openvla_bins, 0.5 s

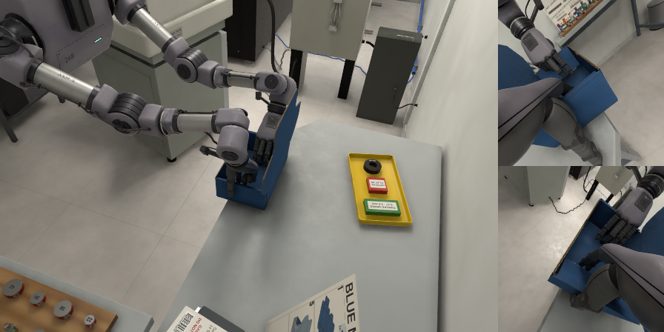R -42 68 1135, -14 86 48, 39 -40 83, 61, tips 15 24 124, 25 99 126, 5 100 126, -11 41 63, -27 38 57. L 51 -51 1290, -1 73 68, 40 -62 67, 96, tips 15 12 123, 26 -106 124, 5 -105 125, -16 -106 122, -40 -102 103. Base. Camera 1695, 1 -70 -71

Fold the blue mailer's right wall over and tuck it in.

130 126 131 127 127 129 120 129 134 126 128 126 128 128 126 128 128 128 127 128 128 127 128 128 128 128 128 128 255 128 128 128 128 128 128 128 128 128 128 128 128 128 128 128 128 128 128
